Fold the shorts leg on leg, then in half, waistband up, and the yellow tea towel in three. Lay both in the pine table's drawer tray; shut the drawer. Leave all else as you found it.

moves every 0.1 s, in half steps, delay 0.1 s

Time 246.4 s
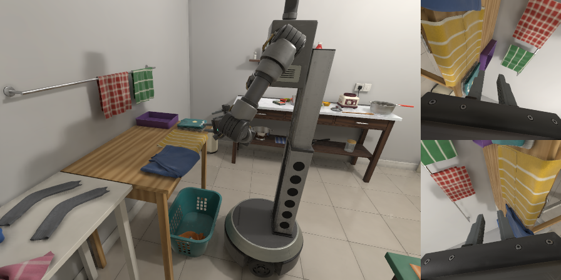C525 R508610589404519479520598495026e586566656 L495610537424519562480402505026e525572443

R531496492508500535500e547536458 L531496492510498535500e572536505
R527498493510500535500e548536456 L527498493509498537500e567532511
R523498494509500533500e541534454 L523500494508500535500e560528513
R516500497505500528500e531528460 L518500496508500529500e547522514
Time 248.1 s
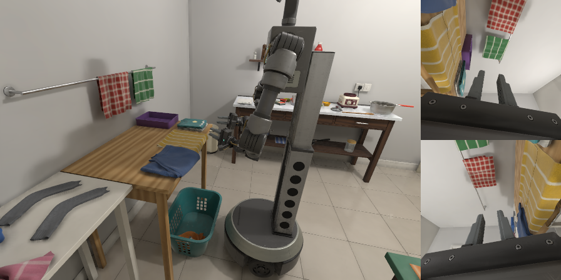C525 R516615587403485480484599504026e600584641 L503615535423484562517402496026e547590446

R500546500e501546496 L500546500e503544501
R500542500e499544498 L500542500e500542500
R500542500e500544500 L500542500e499542498
R500542500e500544500 L500542500e497544499
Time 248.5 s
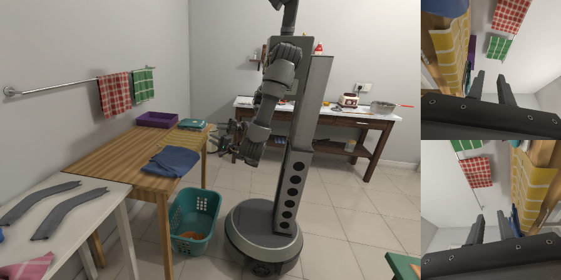C525 R515626587403485480483599504026e600593640 L503627535423484562517402496026e548599447

R500544500e500544500 L500542500e500544500
R500542500e498544501 L500540500e497542499
R500544500e499546498 L500544500e500544500
R500542500e500544500 L500544500e500544500
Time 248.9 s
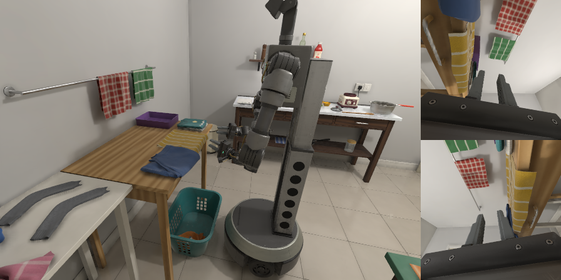C525 R515635587403485480484599504026e600602640 L503635535423484562517402496026e548608447

R500542500e500544500 L500544500e500544500
R500542500e500544500 L500544500e500544500
R500542500e500544500 L500542500e500544500
R500542500e500544500 L500542500e499544498
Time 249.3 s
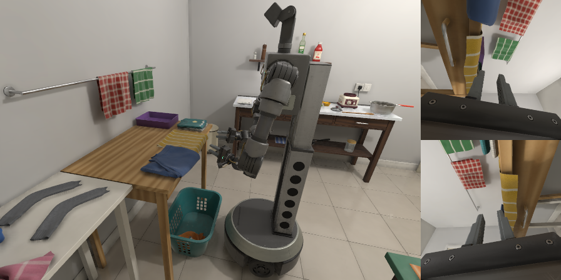C525 R515644587403485480484599504026e600611640 L503644535423484562517402496026e548616447

R500538500e499542503 L502536499e496542495
R500528500e498536507 L500526500e492536494
Re498520507 L500514500e494520496
hold
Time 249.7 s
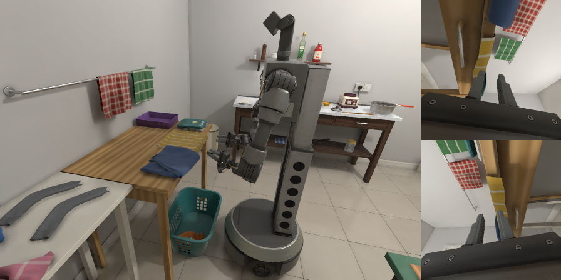C525 R515652587403485480484599504026e600619641 L503651535423484562517402496026e547625446

hold
hold
hold
hold
